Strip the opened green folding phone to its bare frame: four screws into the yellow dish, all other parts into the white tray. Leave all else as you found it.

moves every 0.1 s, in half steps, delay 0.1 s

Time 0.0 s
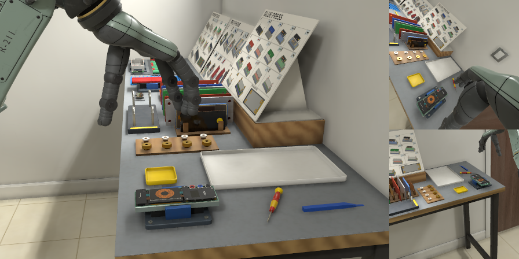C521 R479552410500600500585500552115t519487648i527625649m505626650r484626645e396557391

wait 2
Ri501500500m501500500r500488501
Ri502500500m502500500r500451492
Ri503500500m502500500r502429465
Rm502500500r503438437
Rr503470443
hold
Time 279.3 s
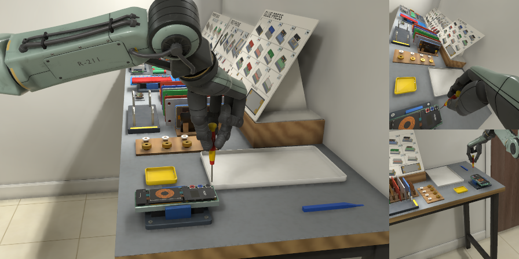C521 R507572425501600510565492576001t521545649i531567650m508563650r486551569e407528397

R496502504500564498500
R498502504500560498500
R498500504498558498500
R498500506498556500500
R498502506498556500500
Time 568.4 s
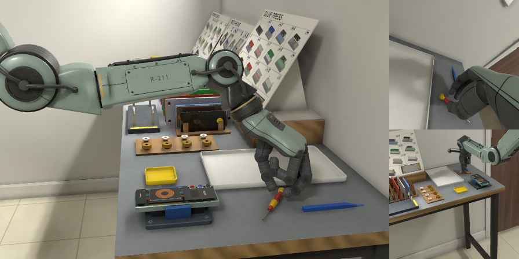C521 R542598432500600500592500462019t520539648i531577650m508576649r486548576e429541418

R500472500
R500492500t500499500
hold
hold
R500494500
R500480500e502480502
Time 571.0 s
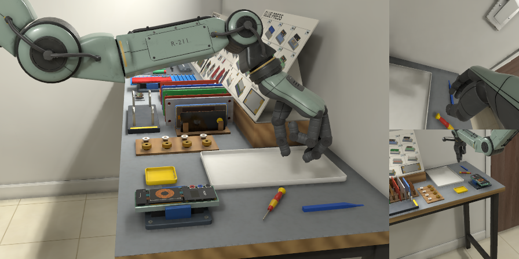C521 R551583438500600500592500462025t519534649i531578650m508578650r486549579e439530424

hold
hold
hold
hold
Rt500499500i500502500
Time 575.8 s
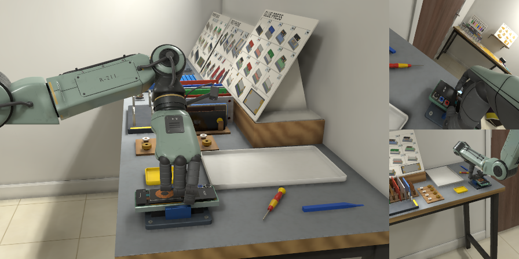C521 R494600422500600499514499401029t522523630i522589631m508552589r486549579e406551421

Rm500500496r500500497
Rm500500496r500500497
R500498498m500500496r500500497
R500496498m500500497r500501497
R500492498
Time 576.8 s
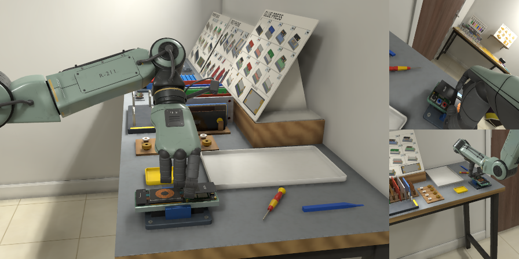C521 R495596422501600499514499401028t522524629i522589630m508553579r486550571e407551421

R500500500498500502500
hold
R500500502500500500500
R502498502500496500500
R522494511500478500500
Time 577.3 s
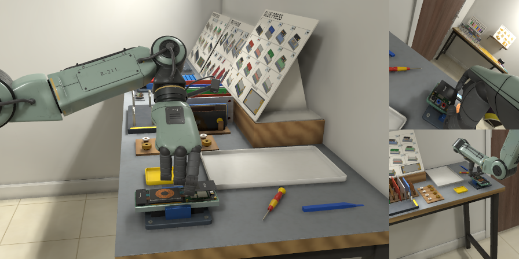C521 R495596422500600498514498401028t522524629i522589630m508553579r486550571e407551421

R545490522500458498500
R563490530500446498500
R575494536500438500500
R591502545500430500500
R604506551500424498500
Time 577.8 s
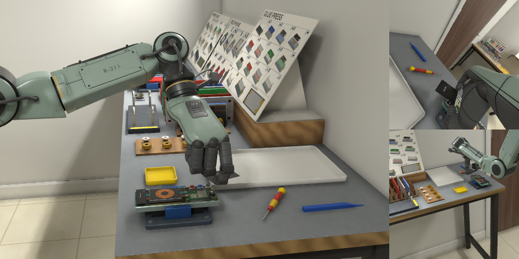C521 R508594429500600498552498414028t522525629i522589630m508553579r486550571e409550422

R608508554502422496500
R608508554502424496500
R604508551502426496500
R598508549502430496500
R583514541502442494500
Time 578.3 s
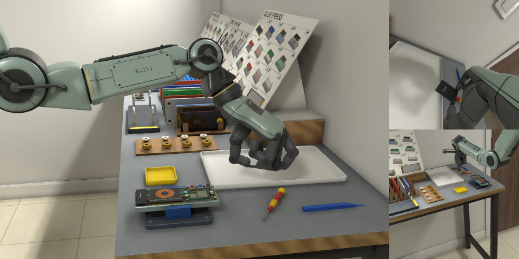C521 R537596443501600498595499470028t522525629i522589630m508553579r486550571e424542423

R565522532504456496500
R547532524504468496500
R536536515502478496500
R524538511502484498500
R512530506
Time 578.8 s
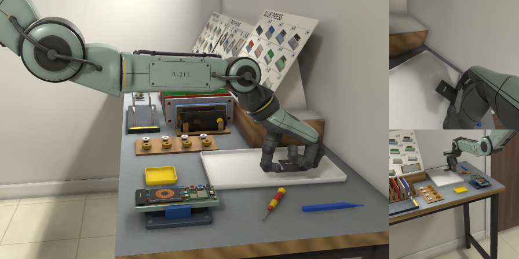C521 R553603452503600499600498509028t522525629i522589630m508553579r486550571e441529424

R504520502502498498500t500502500i500497500
R500506500t500501500i500499500
R500492500t500499500i500501500
R500490500i500501501
R500488500t500500499i500500499
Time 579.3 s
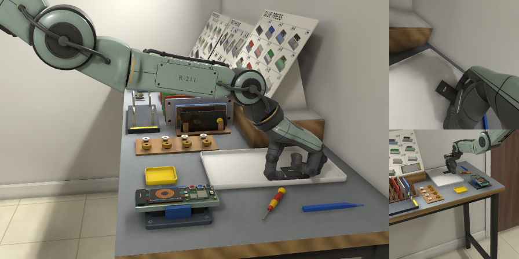C521 R555607453503600500599497512028t521524629i522589630m508553579r486550571e444525424

R500488500t500499500i500500501
R500488500t499497502i499502503m500500504r500499504
R500490500t497494508i498505509m500500507r500499506
R498492500t497491514i498505513m500500507r500499507
R500494500t499492515i499508515m500500506r500500505
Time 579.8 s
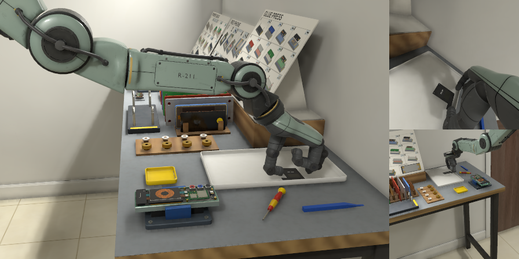C521 R555604453503600500599497512033t521521631i521592634m508552583r486549574e443526424

R500498500i499505509r500500503
Rt501497504i500503503r500500502
Rt500498501
Rt500499500m499500501
Rt500501500
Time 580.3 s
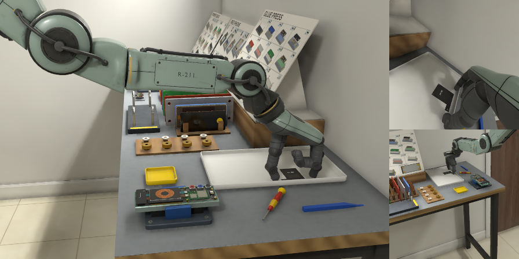C521 R555603453503600500599497512045t520512646i519600648m508552589r486549579e443527424

R498496500t500502497i500498496m500500501
R496480498500502500500t501506490i501495491
R488466494500506500500t502510483i502492486
R469466483502516502500t502511486i502491487
R447476472502526504500t502510491i502491491
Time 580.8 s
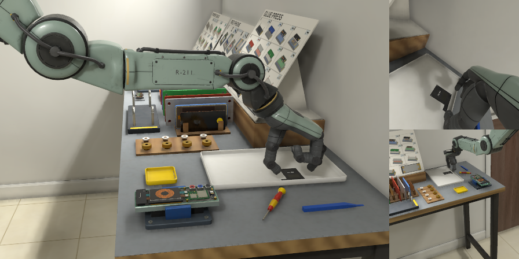C521 R554599452504600500599496510036t521519637i521594639m508552590r486549580e440530423

R435484464504534506500t501510497i502490496
R423492457506548508500i501490499
R410498451506560510500i501490500
R400500447506564510500t500503500i501490500
R392500442506564512500t500506500i501495500
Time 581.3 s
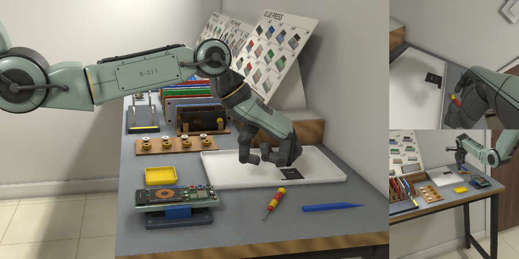C521 R535595442500600505596502471015t522532629i523579630m508552590r486549580e422544420

R390500440506566512500t500507500i501495500
R392500440506566512500t500500499i500499500
R392500440506564514500t500502498i501493498m500500498r500500498
R396502445506562514500t500498500i500499500m499500500r500499500
R408506451504560512500t500503501r500500501
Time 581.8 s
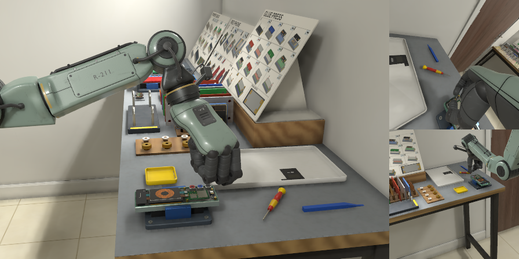C521 R505594426497599514561513422006t522537628i524571630m508552589r486549579e404552416

R423512459504554512500t500503501m500500501r500500501
R441520468504548510500
R459522477504538508500t501506497i501494497m500500498r500500498
R478514489502520506500t500501500i500501500m500500499r500500499
R494504498500506504500m500500501r500500501
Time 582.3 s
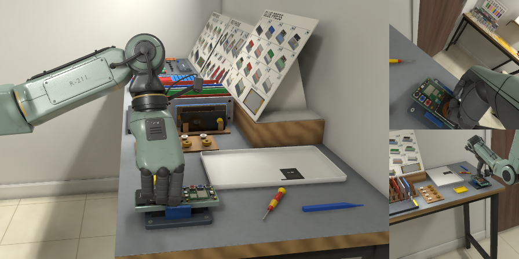C521 R486598416498598521517521404001t523541628i525570630m508552589r486548579e396555412

Rm500500501r500500501
Rm500500501
hold
hold
R500508498
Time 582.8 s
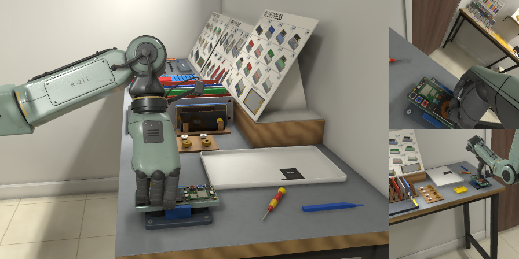C521 R485598416497598521514521403002t522541629i524572630m508552590r486548580e397555412

R500514498
R498512500
R498508500
hold
R500504500
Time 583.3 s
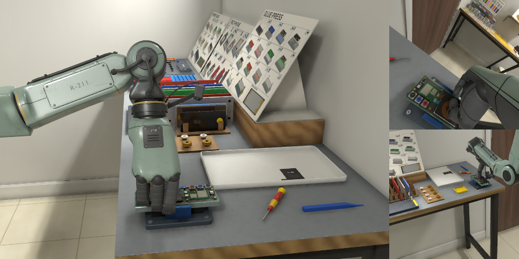C521 R485600415497598521514521403002t522541628i525571630m508552590r486548580e396555412

Ri499500501
Rt500501501
Ri499500502
hold
Rt500501500i500499501
Rt500505500i500496501
Ri501496501
Rt500501500i501496501
Rt500499499i500495500
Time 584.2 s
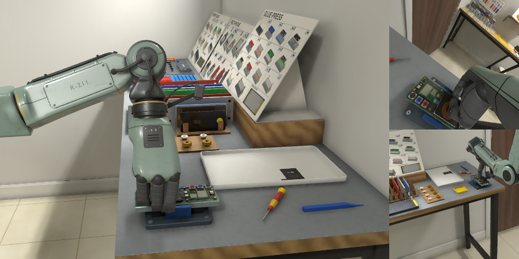C521 R485600415497598521514521403000t522544629i525567631m508552590r486548580e396555412

Rt500501498i500499499
Rt500504498i500498499m500500497r500500497
Rt501506498i500499499m500499496r500500496
hold
R498502500m500500496r500500497
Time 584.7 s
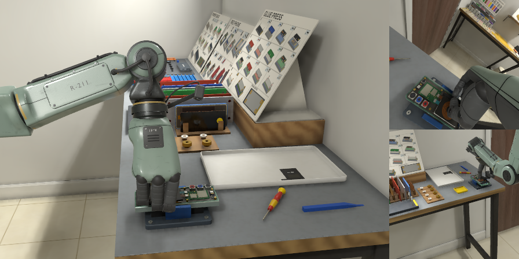C521 R485600415497598520514521403000t522544629i525565630m508552587r486548577e396555412

R500498500i501497499m500500496r500500497
R500494500m500500496r500500497
R500490500m500500496r500501497
R500482500t501505498m500500496r500501497
R500474500
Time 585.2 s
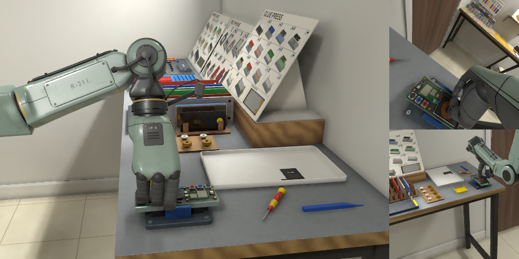C521 R485599415497598521514521403000t522545629i525566630m508552581r486549572e396555412

R500482500i500496498m500500497r500501497
hold
Rm500501498r500501498
hold
R502498504500498500500m500502499r500501498
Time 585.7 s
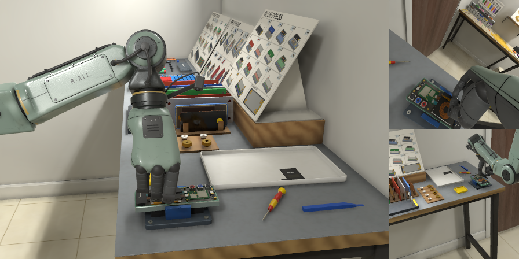C521 R485596415497598521514521403000t522544629i525566630m508553577r486550569e397555412

R511494524498490500500
R522490547498480500500
R534492571496472498500
R543496589496466496500
R549500602496464496500
